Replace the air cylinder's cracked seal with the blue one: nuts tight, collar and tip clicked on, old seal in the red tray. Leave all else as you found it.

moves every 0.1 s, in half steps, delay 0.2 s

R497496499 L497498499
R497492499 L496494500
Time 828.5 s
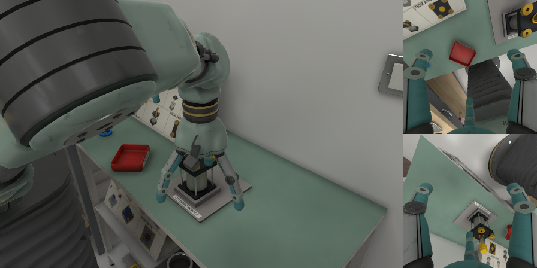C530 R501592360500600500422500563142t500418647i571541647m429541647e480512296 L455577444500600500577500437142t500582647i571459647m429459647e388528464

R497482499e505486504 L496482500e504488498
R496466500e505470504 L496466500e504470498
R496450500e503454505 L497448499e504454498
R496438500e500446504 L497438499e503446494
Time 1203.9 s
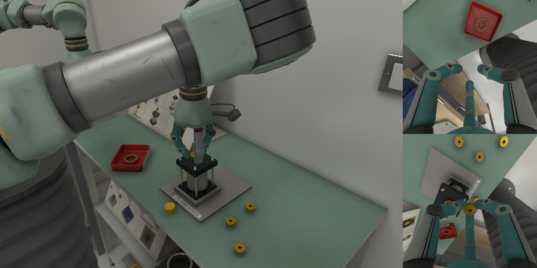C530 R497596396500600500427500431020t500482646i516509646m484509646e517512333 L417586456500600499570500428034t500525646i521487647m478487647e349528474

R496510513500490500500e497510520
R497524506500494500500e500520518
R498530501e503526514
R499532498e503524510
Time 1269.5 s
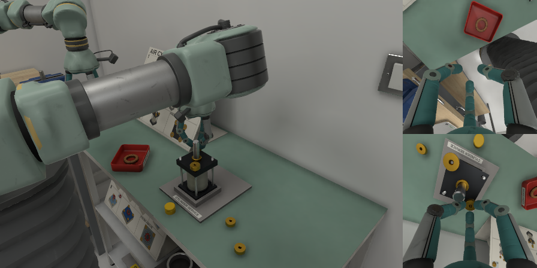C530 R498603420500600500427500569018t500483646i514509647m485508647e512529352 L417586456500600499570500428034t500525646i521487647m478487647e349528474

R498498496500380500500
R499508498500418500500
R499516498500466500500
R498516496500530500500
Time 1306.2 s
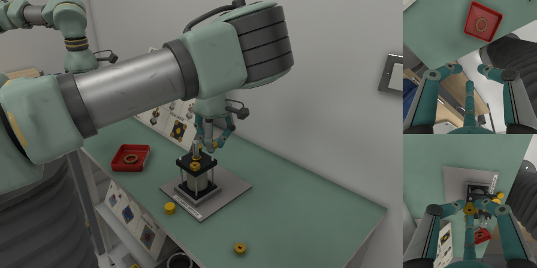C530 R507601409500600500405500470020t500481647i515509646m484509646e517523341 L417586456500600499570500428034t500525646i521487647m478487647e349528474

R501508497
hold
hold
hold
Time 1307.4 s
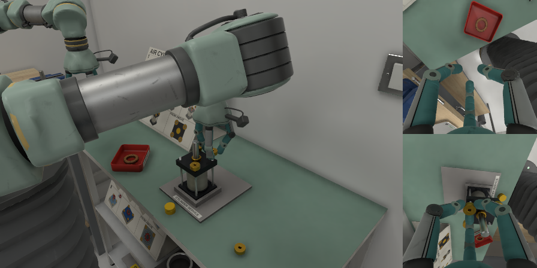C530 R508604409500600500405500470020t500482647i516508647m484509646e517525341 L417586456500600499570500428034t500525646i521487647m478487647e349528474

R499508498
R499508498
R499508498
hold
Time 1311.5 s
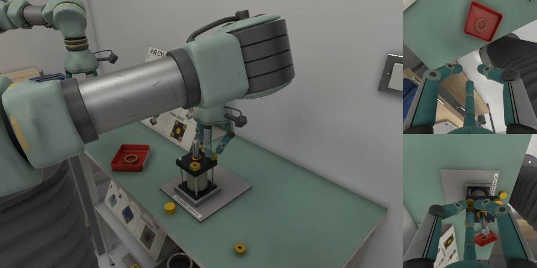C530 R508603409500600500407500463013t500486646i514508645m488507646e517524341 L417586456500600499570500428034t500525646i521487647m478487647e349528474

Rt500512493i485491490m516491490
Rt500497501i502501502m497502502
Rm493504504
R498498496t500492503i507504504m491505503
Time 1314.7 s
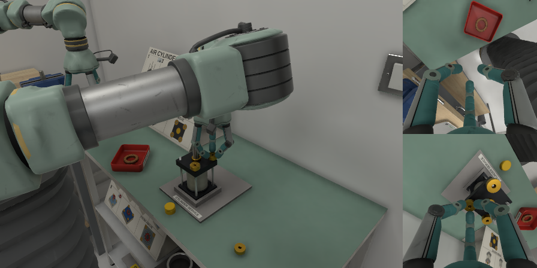C530 R508604409500600500418500557017t500483647i514509647m486508647e518529340 L417586456500600499570500428034t500525646i521487647m478487647e349528474

R498494496500388500500i500499500m501500500
R498496496500378500500t500500499i501499500m501500499e494484510
R499496498500374500500
R499498498500380500500
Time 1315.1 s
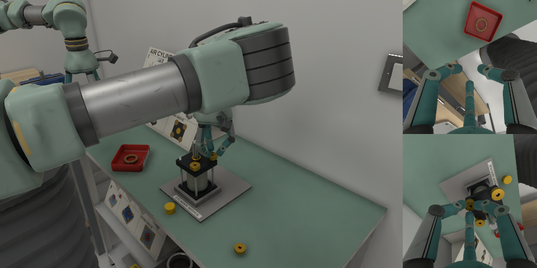C530 R507603408500600500400500503017t500483647i514509646m485508647e517526340 L417586456500600499570500428034t500525646i521487647m478487647e349528474

R499508498500416500500
R498516496500466500500
R500516496500530500500
R500508496500582500500
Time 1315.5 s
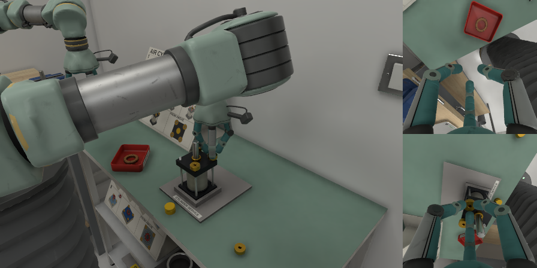C530 R508604409500600500413500451017t500483646i514508646m486508646e517525341 L417586456500600499570500428034t500525646i521487647m478487647e349528474

R500508496500614500500t500500501
R501506497500626500500t500503499i496498498m504497498
R500506496500630500500t500505498i493497497m506496497
R500506496500622500500
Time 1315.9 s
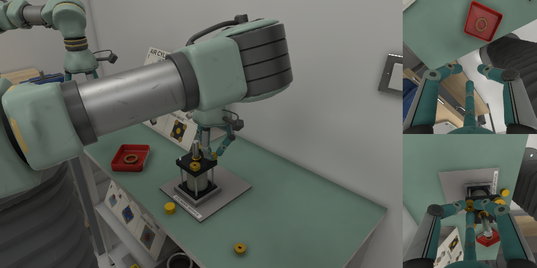C530 R507605409500600500400500506016t500484646i514507646m487509646e517527341 L416586456500600499570500428034t500525646i521487647m478487647e349528474

R500496496500586500500m504496498
R500488496498538501500m505496498
R500488496498474501500
R501490497500420500500t500502499i494497497m506495497
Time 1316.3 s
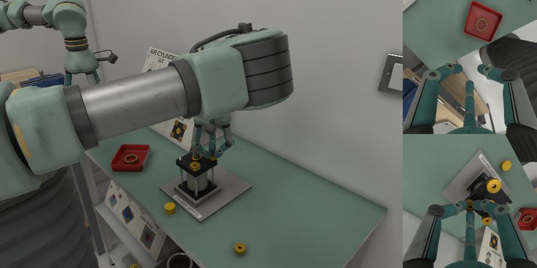C530 R507604409500600500418500557012t500487645i513507645m487508646e518529340 L417586456500600499570500428034t500525646i521487647m478487647e349528474

R501492497502388499500t500496502i503502502m498501501
R498496496502376499500e495482507
R498496496500374500500
R500498496500380500500i502501501m498501501
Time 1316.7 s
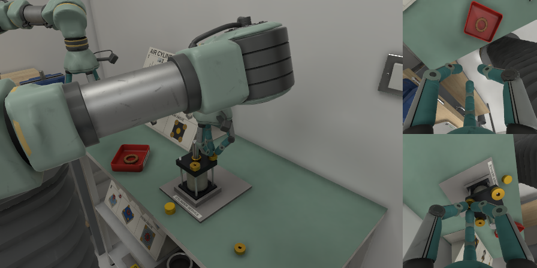C530 R508603409500600500400500503012t500485646i512507646m488507646e517526340 L417586456500600499570500428034t500525646i521487647m478487647e349528474

R499508498500416500500
R499516498500466500500
R499516498500530500500
R500510496500582500500
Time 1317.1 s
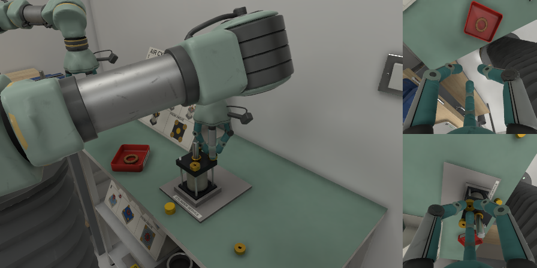C530 R508604409500600500413500451016t500484646i514508647m486508646e517524341 L417586456500600499570500428034t500525646i521487647m478487647e349528474

R500508496500614500500
R500508496500626500500m498500501
R500508496500630500500t500499501i499501500
R500506496500624500500i499502500
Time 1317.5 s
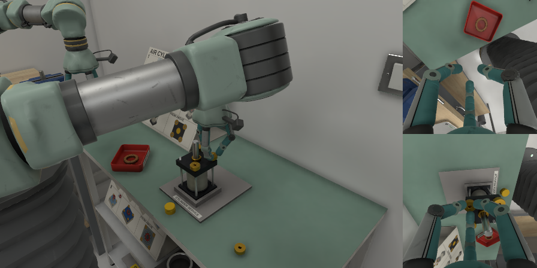C530 R507605409500600500400500506016t500484646i515507647m487509646e517527341 L416586456500600499570500428034t500525646i521487647m478487647e349528474

R500498496498586501500
R500490496498538501500t500499500m497499501
R500488496500472500500
R501490497500420500500m498499501
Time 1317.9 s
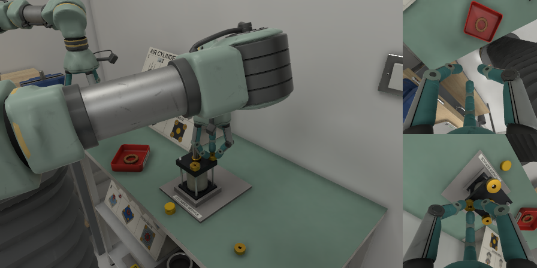C530 R507604409500600500418500557018t500483647i514509647m486509647e518528340 L417586456500600499570500428034t500525646i521487647m478487647e349528474

R500494496500388500500t500501500i500499500m501500500
R498496496500378500500
R498496496501374502500
R499498498501380502500
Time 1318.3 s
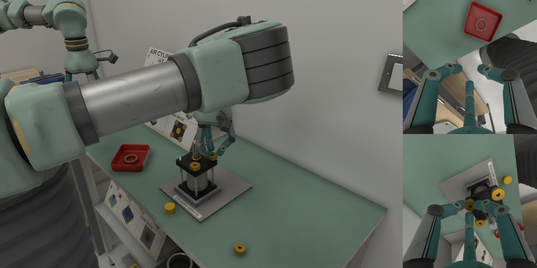C530 R508603409500600500400500503017t500483647i514509647m485508647e517526341 L417586456500600499570500428034t500525646i521487647m478487647e349528474

R499506498500416500500
R499516498502466499500
R501516497502530499500
R500508496500582500500e500514504
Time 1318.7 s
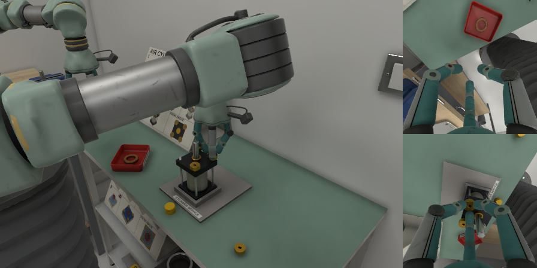C530 R507605409500600500413500451017t500484647i514508647m485508647e517525341 L417586456500600499570500428034t500525646i521487647m478487647e349528474

R500508496498614501500t500499500e500516504
R500508496498626501500e500516504
R500508496500630500500
R500508496500622500500
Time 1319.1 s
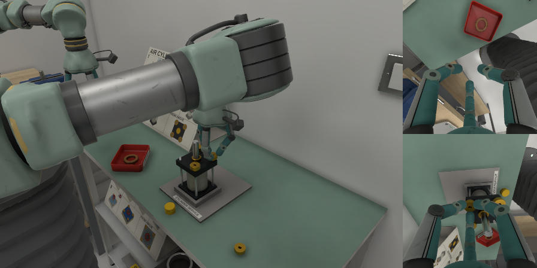C530 R507605409500600500400500506017t500484646i515508647m486509647e517526341 L416586456500600499570500428034t500525646i521487647m478487647e349528474

R500506496500586500500i499501500
R500506496498546501500
hold
hold
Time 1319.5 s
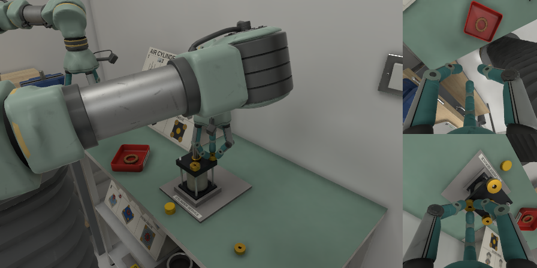C530 R507605409500600500418500558017t500483646i515508646m486509647e518528340 L417586456500600499570500428034t500525646i521487647m478487647e349528474

hold
R500496496
R500488496500494500500m499499500
R500488496500458500500i499502500
R500490496500416500500i499501500
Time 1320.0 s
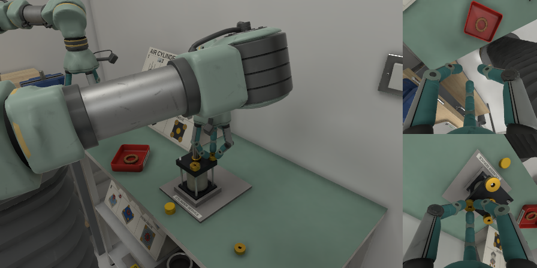C530 R507604409500600500419500559017t500483646i515508647m486509647e518528341 L417586456500600499570500428034t500525646i521487647m478487647e349529474

R498494496500388500500i500499500
R498496496502376499500m500501500
R499496498503374501500
R499498498501380502500
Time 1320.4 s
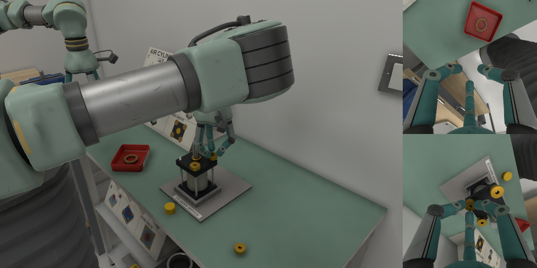C530 R508603409500600500401500513017t500483647i514509647m485508647e517525341 L417586456500600499570500428034t500525646i521487647m478487647e349528474

R499508498500416500500
R498516496500464500500
R498514496500530500500
R498508496500582500500
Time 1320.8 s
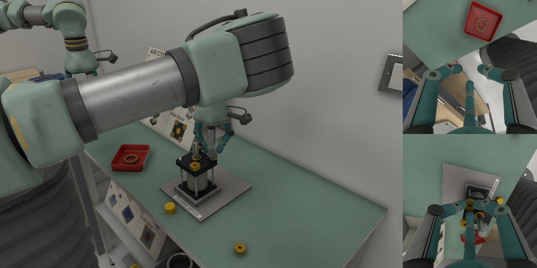C530 R508604409500600500413500451017t500483647i514508647m485508647e517525341 L417586456500600499570500428034t500525646i521487647m478487647e349528474

R500508496500616500500i500501500
R500506496500626500500t500501500
R500506496498630501500
R500504496498622501500m500499501
